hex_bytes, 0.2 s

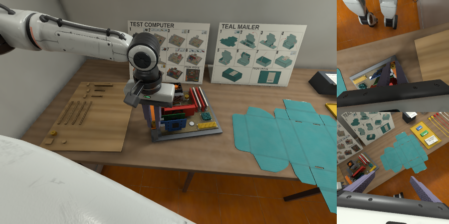R 320 139 110, 14 91 40, 71 19 -68, 128. L -50 409 290, 0 100 -1, -98 0 17, 18. Base. Camera 529, 0 77 64, 100 0 0

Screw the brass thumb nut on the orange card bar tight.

8008008008008008000008038047F48057FAD5AE7E800800800
